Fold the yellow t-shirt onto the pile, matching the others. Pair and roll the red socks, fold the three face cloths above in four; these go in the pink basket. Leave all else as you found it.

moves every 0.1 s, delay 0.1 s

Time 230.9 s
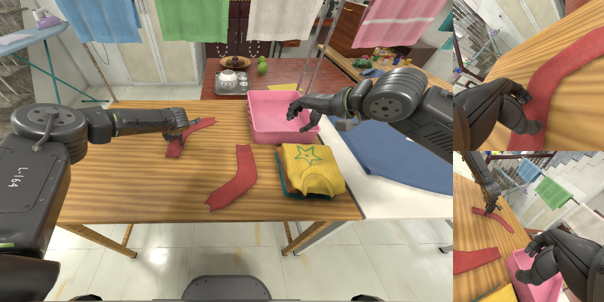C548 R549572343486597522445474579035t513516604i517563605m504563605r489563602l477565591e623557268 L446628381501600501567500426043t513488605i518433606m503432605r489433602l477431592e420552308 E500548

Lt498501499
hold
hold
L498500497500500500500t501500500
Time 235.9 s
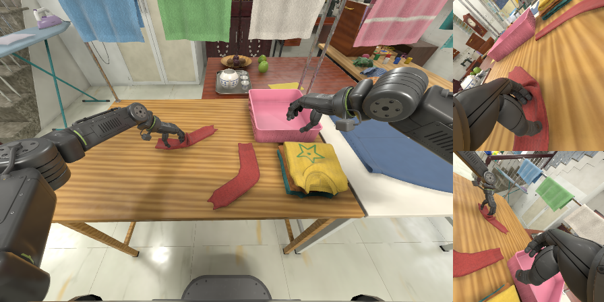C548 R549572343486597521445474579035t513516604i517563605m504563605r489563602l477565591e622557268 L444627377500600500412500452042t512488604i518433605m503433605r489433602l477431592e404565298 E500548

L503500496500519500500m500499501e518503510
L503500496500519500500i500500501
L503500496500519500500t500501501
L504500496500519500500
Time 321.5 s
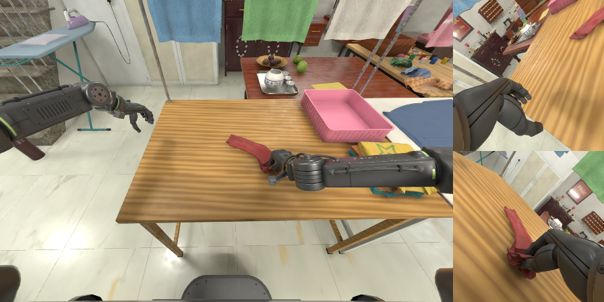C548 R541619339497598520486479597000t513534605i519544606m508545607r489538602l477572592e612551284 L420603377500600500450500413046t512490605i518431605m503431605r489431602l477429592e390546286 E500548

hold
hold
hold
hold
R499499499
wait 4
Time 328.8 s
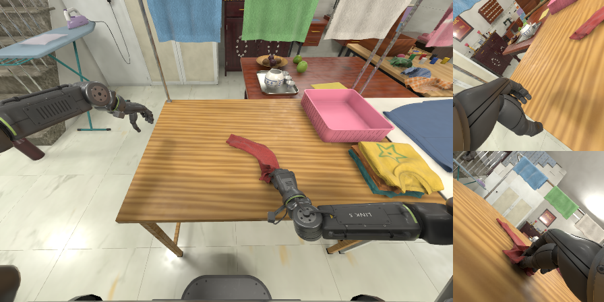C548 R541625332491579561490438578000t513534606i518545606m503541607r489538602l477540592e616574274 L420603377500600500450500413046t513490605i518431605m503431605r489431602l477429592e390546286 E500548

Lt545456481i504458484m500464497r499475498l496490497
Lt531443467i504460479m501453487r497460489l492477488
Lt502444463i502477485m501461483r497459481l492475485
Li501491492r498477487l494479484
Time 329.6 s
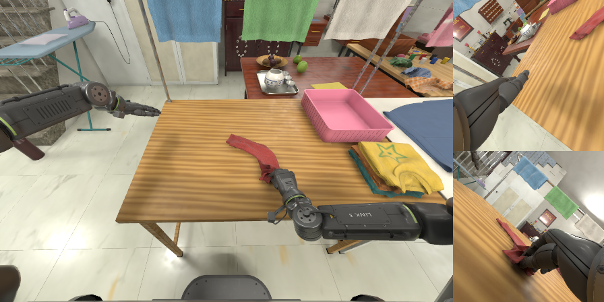C548 R541625332491579561490438578000t513534606i518545606m503541607r489538602l477540592e616574274 L420603377500600500450500413021t550416564i521386589m504377592r486382586l467400575e390546286 E500548

Lt481534508i495565512m501579475r506580482l511561498
Lt473536498i499547501m502553460r505562461l512557474
Lt479527496i501523497m501519470r503526460l504534467
Lt488515496i501509498r501504481l504509475
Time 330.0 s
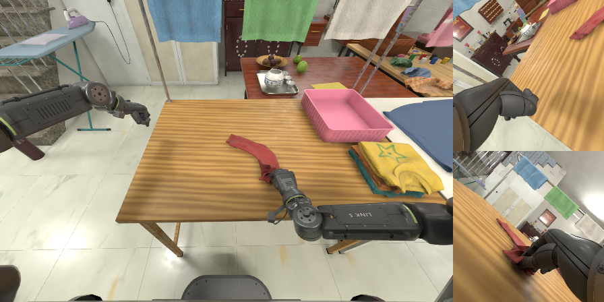C548 R541625332491579561490438578000t513534606i518545606m503541607r489538602l477540592e616574274 L420603377500600500450500413000t527452572i514454606m505462571r491465568l477465567e390546286 E500548

Lt494507498m500501495r500500493l503501490
L502499498t497502497m500500496
R500498500498500499500 L508498496501502499500t498501499l501500498
R500496500495500499500 L515497493503505498500t499500499
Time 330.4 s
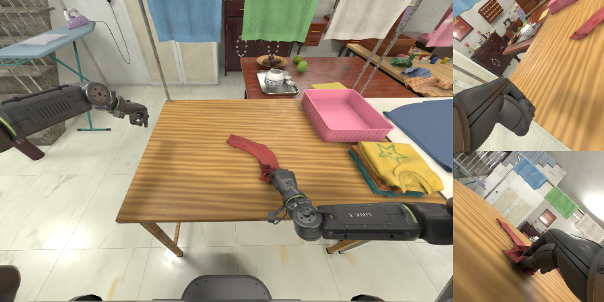C548 R541625332491579561490438578000t513534606i518545606m503541607r489538602l477540592e616574274 L420603377500600500450500413000t519463569i515459605m505463563r491466556l481468551e390546286 E500548

R500493501491500499500 L527495489505508496500t499500499
R500491502488500498500 L536495485506511494500
R500490502486500498500 L542495482507513493500e495502494
R500490502485500498500 L544495481507514493500
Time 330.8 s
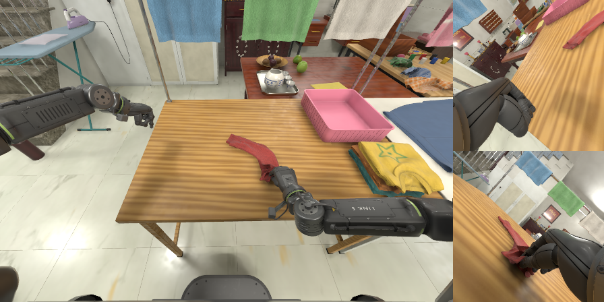C548 R541624332493584553489446583000t513534606i518545606m503541607r489538602l477540592e616572274 L428601374504600505443507418000t517463568i515459605m505463562r491466556l481468550e388547285 E500548

R500490503484500498500 L545496481507514493500
R499491504484500498500 L546497481507514493500
R499492504484500497500 L545498482508514492500
R499492504484500497500 L545498482508514492500
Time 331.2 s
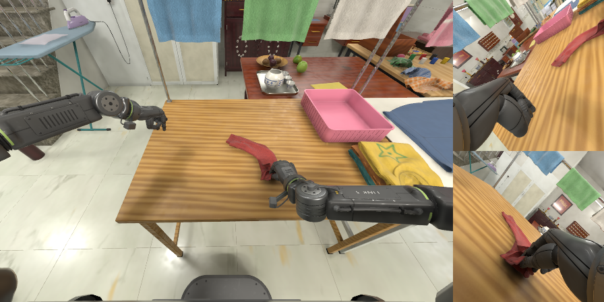C548 R541621333495592538488461591000t513534606i518545606m503541607r489538602l477540592e616567276 L442600369512599511432517428000t517463568i515459605m505463562r491466556l481468550e387548283 E500548

R499493504484500498500 L544498482508515492500
R499495504484500498500e494482513 L544499482507515493500e503510504
R500496505483501498500 L543499482506514493500e504510505
R500497505483501498500 L543500482505514492500e506511507
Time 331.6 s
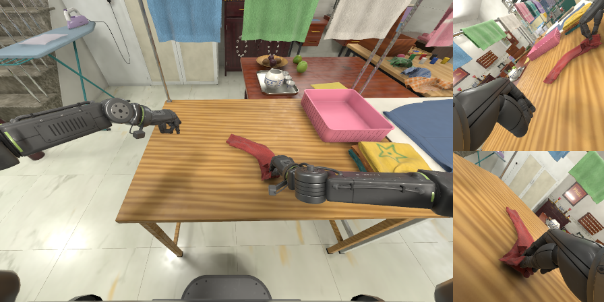C548 R541620334497597522487478597000t513534606i518545606m503541607r489538602l477540592e615563279 L456600364522596517424528441000t517463568i515459605m505463562r491466556l481468550e387551283 E500548

R500498506482501498500 L543501483504513492500
R499498506482500498500 L542503483503513492500
R499498507481500498500 L542503484503513492500
R499498507482500498500 L542504483503513492500
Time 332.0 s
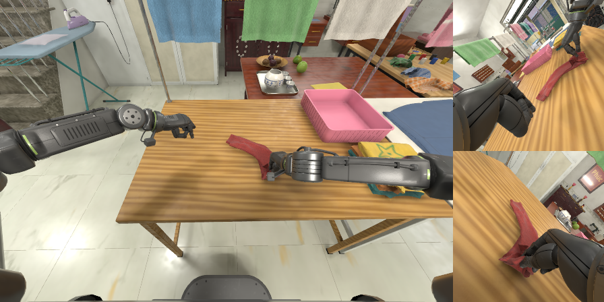C548 R541620336500600503487497599000t513535606i518545606m503541607r489538602l477540592e613558283 L470601359532593517419536454000t517463568i515459605m505463562r491466556l481468550e389555286 E500548

R499498508482501497500 L541505484503513492500
R499498509482501497500 L541506484503513492500
R499498509482501498500 L541508484503513492500
R499499509482500498500 L541509484503513492500e519526512
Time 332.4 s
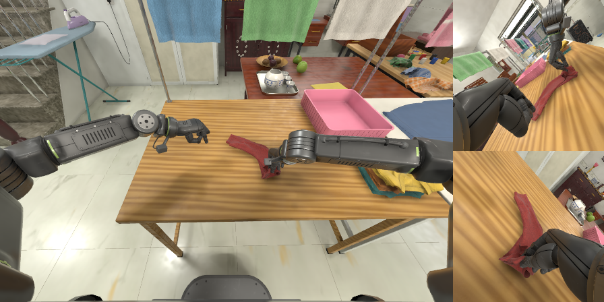C548 R541620338502599484488516598000t513535606i518545606m503541607r489538602l477540592e609555288 L483603354542590515417544467000t517463568i515459605m505463562r491466556l481468550e393561289 E500548

R499499509482500498500 L540510484503513492500e521527512
R499499510482500498500 L540510484503513492500e522528511
R499499511482501498500 L539511485503513492500e524530510
R499500511482501498500e477494519 L538511485502513492500e526531509
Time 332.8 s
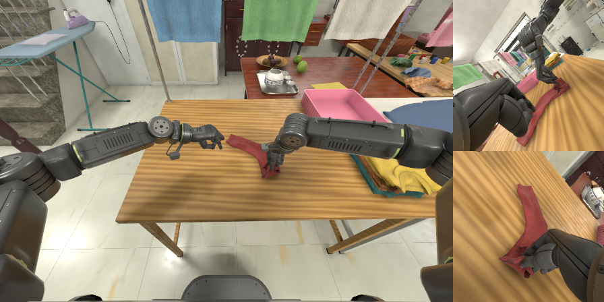C548 R540619340504593465489536593000t513535606i518545606m503541607r489538602l477540592e604553293 L496605349551585511417552480000t517463568i515459605m505463562r491466556l481468550e398569292 E500548

R499500509484500498500e478492518 L533510487502511493500e524526508
R499500507488500498500e480491515 L526508489502509495500
R499499504493500499500e487495510 L517505493
Re491496506 L509502495501503498500
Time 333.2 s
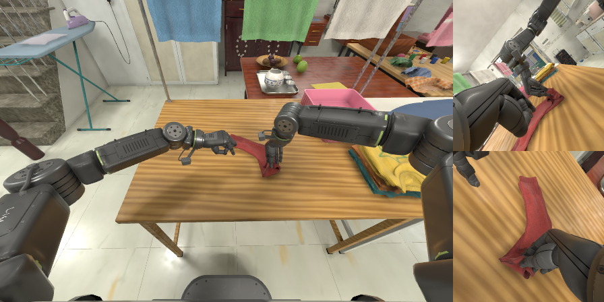C548 R540619343506586450490551586000t513535606i518546606m503541607r489538602l477540592e598551298 L506608346558582506419558491000t517463568i515459605m505463562r491466556l481468550e405577295 E500548

hold
hold
hold
R500499499500500500500
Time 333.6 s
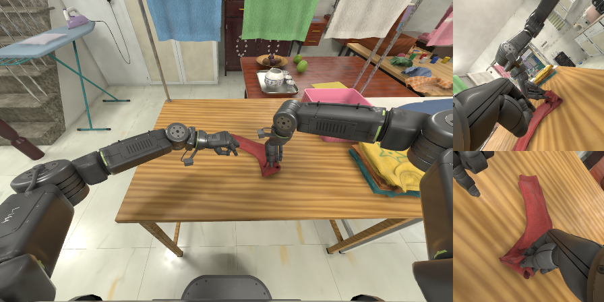C548 R540618343506585448491552585000t513535606i518546606m503541607r489538602l477540592e596549299 L507608345559581506420559492000t517463568i515459605m505463562r491466556l481468550e407578295 E500548

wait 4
L499500499
L498500499
hold
hold
hold
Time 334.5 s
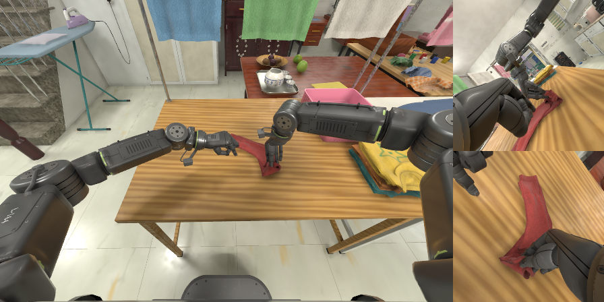C548 R540618343506585448491552585000t513535606i518546606m503541607r489538602l477540592e596549299 L507608345559581506420559492000t517463568i515459605m505463562r491466556l481468550e407578295 E500548

hold
R499500500498500500500 L502500499
R499500502495501500500e491498506 L505501498
R499501504492501500500e486495509 L509502498
R499501507490502499500e479492513 L512503497
R499502508488502499500e476494514 L513504496
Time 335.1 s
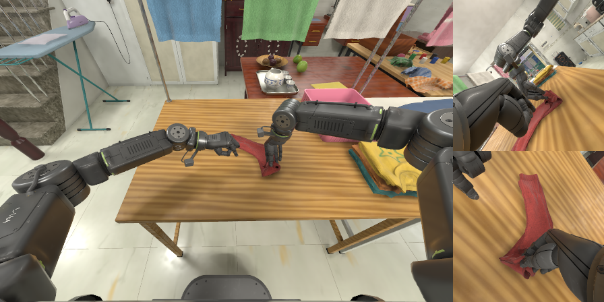C548 R540619344506583445491556583000t513535606i518546607m503541607r489538602l477540592e594549300 L508609345559581506420559492000t517463568i515459605m505463562r491466556l481468550e407579295 E500548

R499502509487502499500e472493515 L514504496
R499502508487502499500e471495515 L514504496
R499503508488503499500e470498515 L515504496
R499504508488503499500e469503515 L515504495
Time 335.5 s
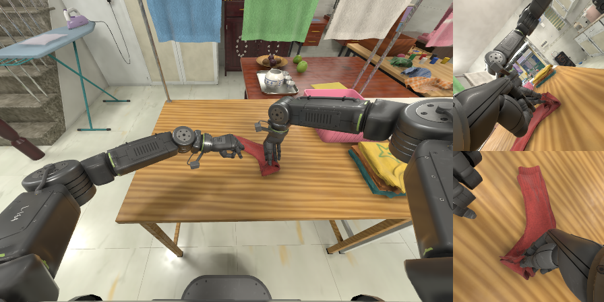C548 R540620346505575434493567574000t514535606i518546607m503541607r489538602l477540592e587547304 L512611344559581506420559492000t517463568i515459605m505463562r491466556l481468550e410580296 E500548

R499506509488503499500e468505513 L514504495
R499506507489503499500e470508512 L512503496
R499505506491502499500e474508509 L510503497500501501500
R499503503e482506506
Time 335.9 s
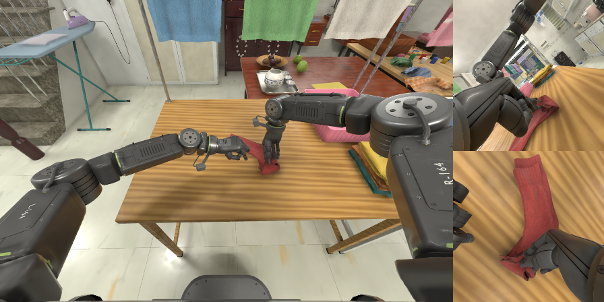C548 R539621348504565424496576565000t514535606i518546607m503541607r489538602l477540592e578547308 L517612343559581506420559492000t517463568i515459605m505463562r491466556l481468550e413580298 E500548

hold
L502500498500500500500
L501499498
hold
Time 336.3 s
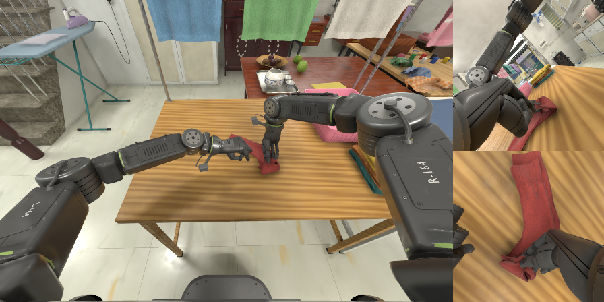C548 R539622349503561421497579561000t514535606i518546607m503541607r489538602l477540592e574548309 L518613343558581505419558493000t517463568i515459605m505463562r491466556l481468550e414580298 E500548

hold
L503499498500500499500
L507500497500500498500
L512500496500500496500
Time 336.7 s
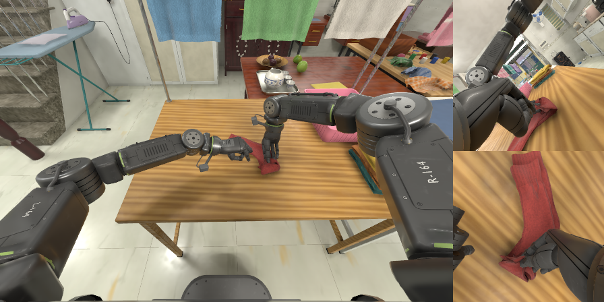C548 R539622349503561421497579561000t514535606i518546607m503541607r489538602l477540592e574548309 L519612342559581505419559493000t517463568i515459605m505463562r491466556l481468550e414580298 E500548

L516501495501500495500
L518502496501500494500
L518503496501499494500
L517504497501499494500
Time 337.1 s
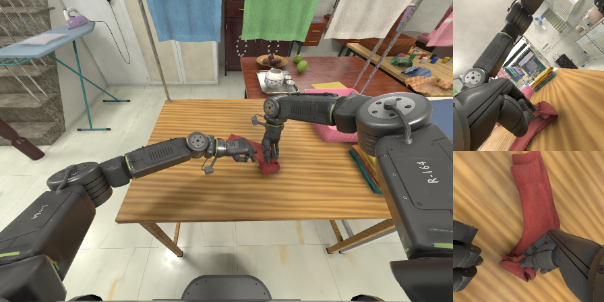C548 R539622349503561421497579561000t514535606i518546607m503541607r489538602l477540592e574548309 L524613341563578505423563493000t517463568i515459605m505463562r491466556l481468550e417584298 E500548

L516505497501499493500
L515506497501500493500
L513506498501500493500
L511506498500500494500
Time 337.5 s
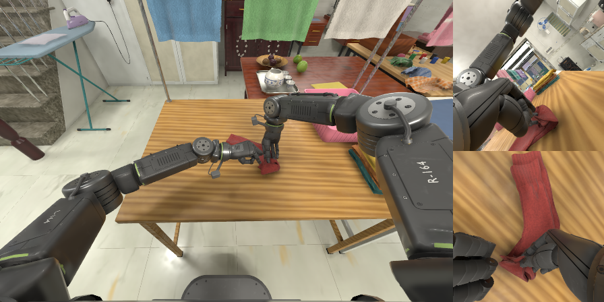C548 R539622349503561421497579561000t514535606i518546607m503541607r489538602l477540592e574548309 L529614341568573506427568493000t517463568i515459605m505463562r491466556l481468550e421590297 E500548

L510507499500500495500
L509509500500500496500
L508511502501500497500
L507513504501500497500
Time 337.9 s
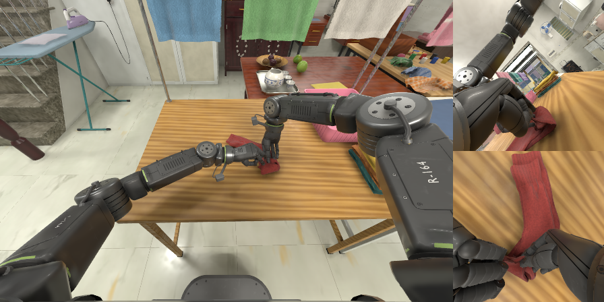C548 R539622349503561421497579561000t514535606i518546607m503541607r489538602l477540592e574548309 L532617341572569506431572493000t517463568i515459605m505463562r491466556l481468550e425595295 E500548

L505515506
L504514505500500498500
L502512504500499498500
L502507502
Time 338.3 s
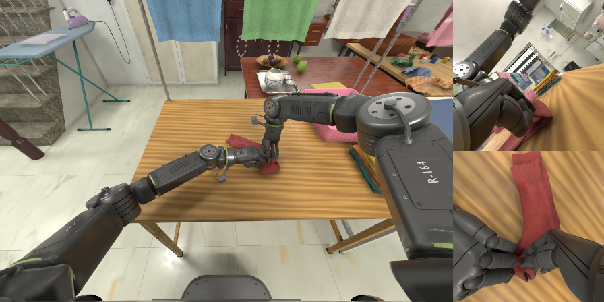C548 R539622349503561421497579561000t514535606i518546607m503541607r489538602l477540592e574548309 L534621343573568506433574494000t517463568i515459605m505463562r491466556l481468550e430599293 E500548

hold
hold
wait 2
R500498501502500500500t503532484i498481492m501491495r500503500l499503501
R501497503504500500500t501511495i499497498m500507500r499511502l497513502 L499500499
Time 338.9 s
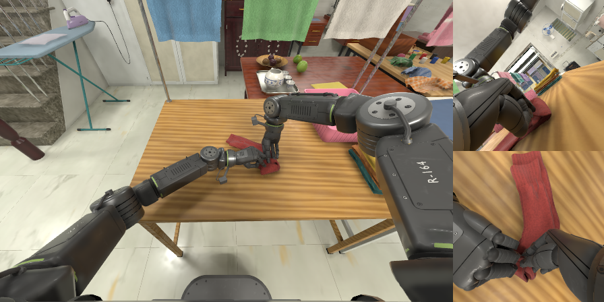C548 R539622349503561421497579561000t514535606i518546607m503541607r489538602l477540592e574548309 L534623344574567507434574493000t517463568i515459605m505463562r491466556l481468550e432601292 E500548

R502495505505500501500t499485500i500515500m501520500r499522501l498523501 L499500500e501496502
R502494505505500501500t500476499i500519499m502526499r499528500l500523500 L499501500e502497502
R503494505506500500500t500472499i500519499m501519499r500520499
R503494505506500500500t500483499i500512499m501511499r502509499l501508499
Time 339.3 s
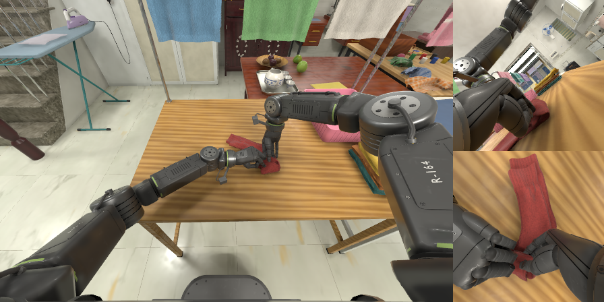C548 R540621351503565424497576564018t513526605i518557606m503557607r488558604l475560593e575547309 L534623344574567507434574493000t517463568i515459605m505463562r491466556l481468550e432601292 E500548

R503494505506501500500t499493499i500505499r502503499l502506499 L500500499
R503494505506501500500t500499500 L500501499
R503494504506500500500l501502499
R503494504506500500500 L499501499
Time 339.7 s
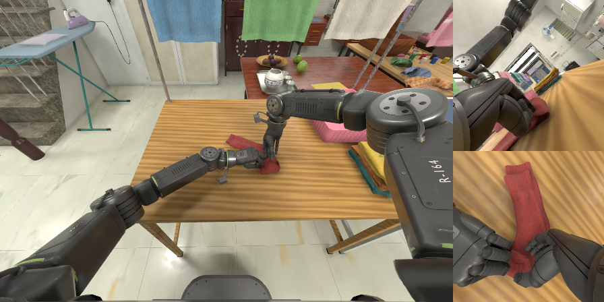C548 R541620353503569428497572569045t513510604i518568605m503568606r490568602l477570592e577545308 L534624344574567507434574493000t517463568i515459605m505463562r491466556l481468550e432601292 E500548

R503494504506500500500
R503494503506500500500 L499501499500501500500
R503494503506500500500
R502494503505500501500
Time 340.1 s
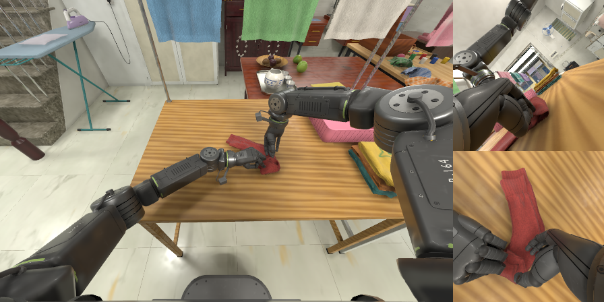C548 R542619355503574432497568574045t513510604i518568605m503568606r490568602l477570592e579543307 L534624344574567507434574493000t517463568i515459605m505463562r491466556l481468550e432601292 E500548

hold
R501497501
R501498500501500500500
R500499499
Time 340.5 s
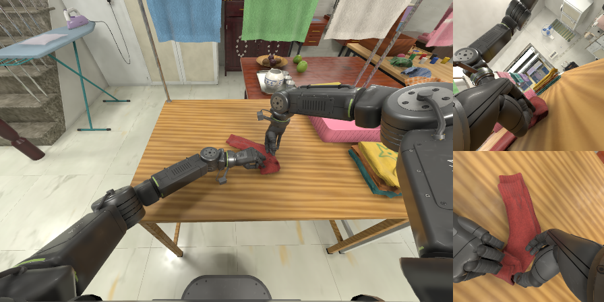C548 R542617356502576436497564576045t513510604i518568605m503568606r490568602l477570592e581542306 L534624344574567506433574494000t517463568i515459605m505463562r491466556l481468550e432601292 E500548

hold
hold
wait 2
R501497498503500500500
R502493497507500500500
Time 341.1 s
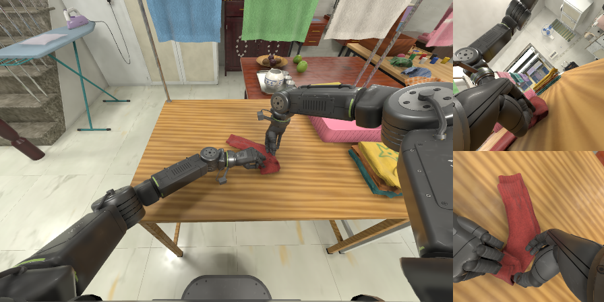C548 R542617356502577436497564577045t513510604i518568605m503568606r490568602l477570592e581542306 L534624344574567506433574494000t517463568i515459605m505463562r491466556l481468550e432601292 E500548

R503489496512499500500
R503486494516499500500
R503486492519499501500e528487483
R503486491521499501500
